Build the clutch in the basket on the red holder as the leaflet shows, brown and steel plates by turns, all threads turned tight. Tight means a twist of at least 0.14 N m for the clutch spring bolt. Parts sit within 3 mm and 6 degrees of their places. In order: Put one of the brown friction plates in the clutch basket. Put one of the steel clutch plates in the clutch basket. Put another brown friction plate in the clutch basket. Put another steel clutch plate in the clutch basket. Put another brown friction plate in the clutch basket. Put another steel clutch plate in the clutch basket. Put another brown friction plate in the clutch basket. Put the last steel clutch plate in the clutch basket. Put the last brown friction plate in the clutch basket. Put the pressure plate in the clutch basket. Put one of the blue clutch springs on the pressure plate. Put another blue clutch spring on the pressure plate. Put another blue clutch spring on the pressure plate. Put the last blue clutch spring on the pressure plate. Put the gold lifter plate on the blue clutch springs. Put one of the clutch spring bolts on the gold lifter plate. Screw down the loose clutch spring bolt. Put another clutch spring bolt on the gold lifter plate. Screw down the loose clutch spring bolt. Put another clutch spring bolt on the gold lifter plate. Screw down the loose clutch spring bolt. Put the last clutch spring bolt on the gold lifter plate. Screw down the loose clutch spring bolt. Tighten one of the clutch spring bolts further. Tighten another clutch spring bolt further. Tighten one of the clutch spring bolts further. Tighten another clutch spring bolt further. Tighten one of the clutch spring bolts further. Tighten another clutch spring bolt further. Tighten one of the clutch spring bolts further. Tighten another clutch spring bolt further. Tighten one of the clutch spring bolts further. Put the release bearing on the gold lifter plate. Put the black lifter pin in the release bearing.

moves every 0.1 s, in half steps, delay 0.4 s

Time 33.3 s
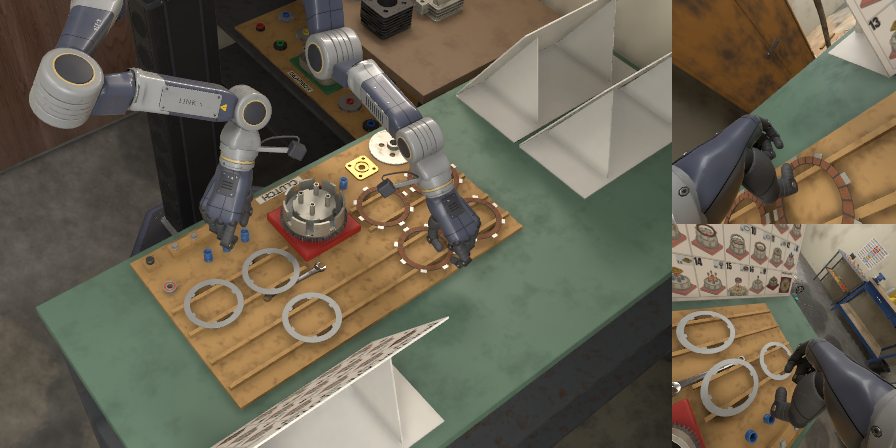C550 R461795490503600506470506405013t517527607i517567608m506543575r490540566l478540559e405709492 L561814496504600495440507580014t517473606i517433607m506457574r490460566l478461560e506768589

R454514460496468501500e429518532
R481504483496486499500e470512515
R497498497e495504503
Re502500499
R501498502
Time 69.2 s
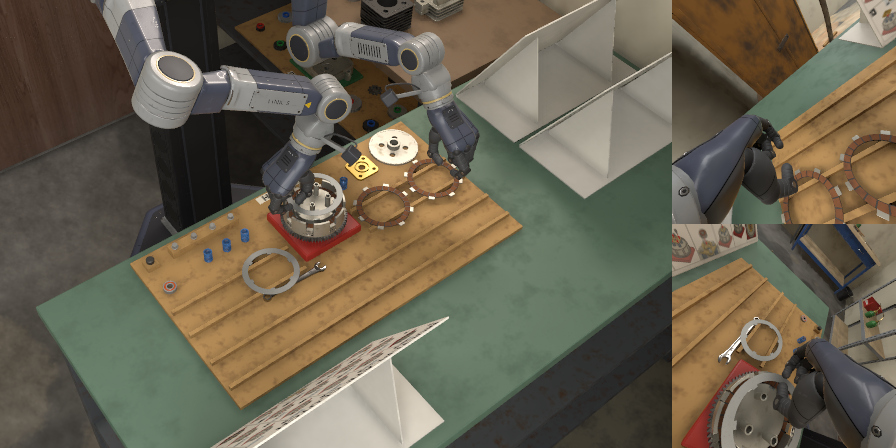C550 R488802515510599511421515441001t518534607i519556607m507544566r490542559l478541553e440717500 L563800539504600495440507579014t518473607i517433608m507456574r490460566l478461560e496780614

hold
hold
Rt500502499i500499500
Rt500499500i500499500
Rt500498500i500502500
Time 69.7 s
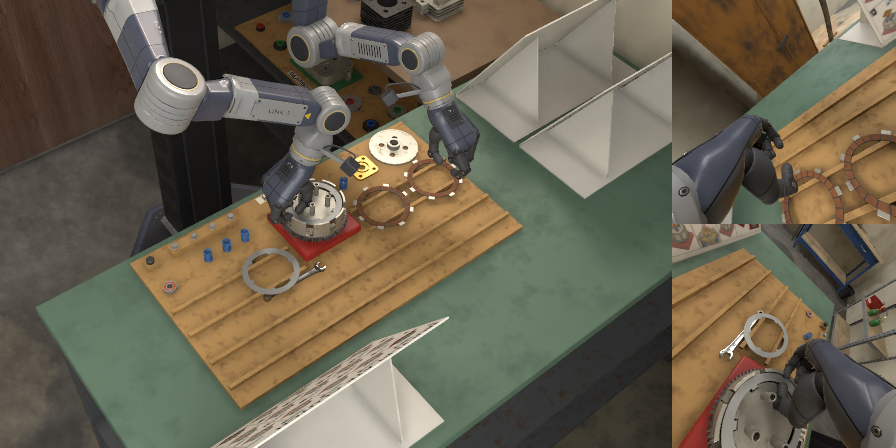C550 R487808515510599511420515441001t518534607i519556607m507544566r490542559l478541553e440721501 L563800539504600495440507579014t518473607i517433608m507456574r490460566l478461560e496781614

Rt500497500i500503500
Rt500496501i499505500
Rt500493501i499509500m500500502r500500502l500500501
Rt500496499m500499505r500498503
Rt500499499m500500506r500498503l501497503
Rm500500505r500498503l501498503
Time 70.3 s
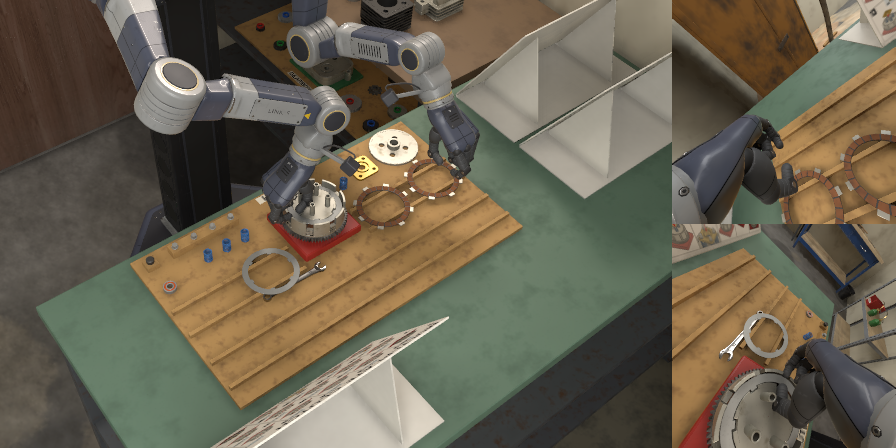C550 R487808515510599511420515441004t518532607i519557607m507544566r490542559l478541553e440721501 L563800539504600495440507579014t518473607i517433608m507456574r490460566l478461560e496781614

Rr500500502l500499503
Rm500500502r500500502l500500502
Rl500500502
Rr500500502
Rl500500502
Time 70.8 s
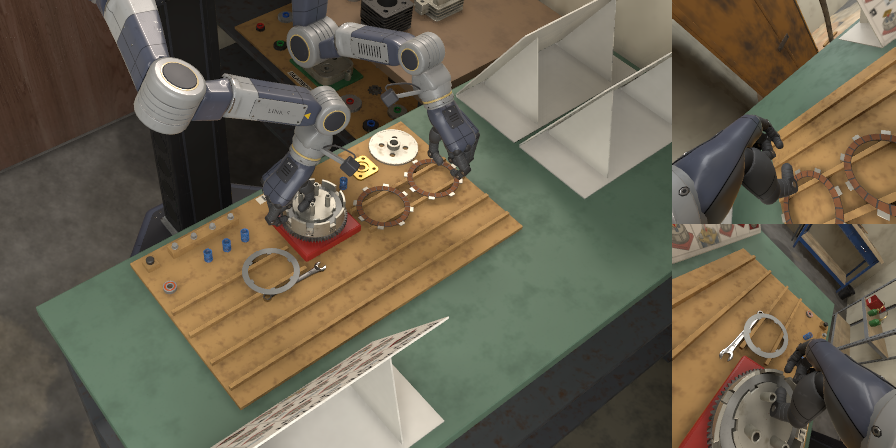C550 R488808515510599511420515441013t518527607i518566608m507544572r490539563l479539556e440720501 L563800539504600495440507579014t518473607i517433608m507456574r490460566l478461560e496781614

Rr500501501
R500486502 L489504495
R500460502 L471512483
R495434497498496500500e490460489 L454520468
R488414491498490500500e481444485 L438528456
R471426475498476501500e463446481 L430532450
R448462451495456503500e440456475 L430536450
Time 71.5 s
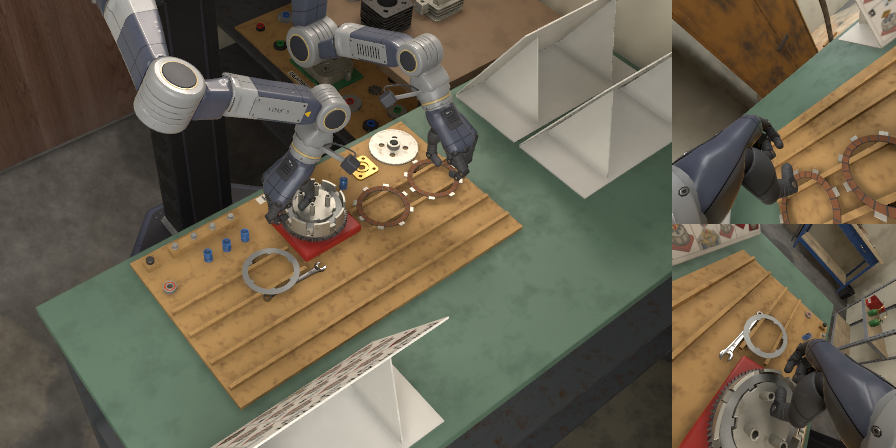C550 R488806515510599511420515441013t518527607i518566608m507544574r490540566l478539560e440720501 L561800538504600494439507579014t518473607i517433608m507456574r490460566l478461560e496781614

R431496434493442504500e420460475 L442536459
R429516429493438502500e416466482 L461536474
R428524431491438502500e411470487 L480528489e498504501
R428526431491438502500e407470492
R430528434492440500500e403476499 L500500502
